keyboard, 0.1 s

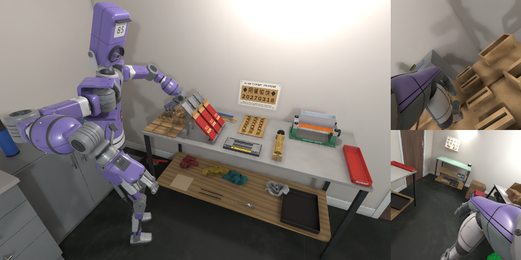R -179 509 480, 13 97 22, 87 -1 -49, 88, tips 15 -5 124, 24 98 126, 6 98 125, -10 40 66. L -229 840 1562, -10 99 -6, 92 7 -40, 5, tips 18 -33 106, 18 -62 108, 6 -44 74, -10 -40 66. Base. Camera 881, -1 54 84, 100 1 0

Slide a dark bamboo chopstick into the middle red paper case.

-
